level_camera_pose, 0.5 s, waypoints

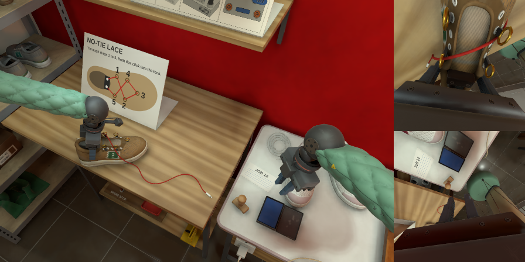R 241 732 370, -26 97 -5, 21 0 -98, 24. L -398 858 598, -30 95 -5, 18 0 -98, 78. Base. Camera 928, -1 79 62, 100 1 0
R560683343474597495521500402024 L401715400470595495518500402078 B500500500

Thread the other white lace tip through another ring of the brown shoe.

L401712398471595490531500405073
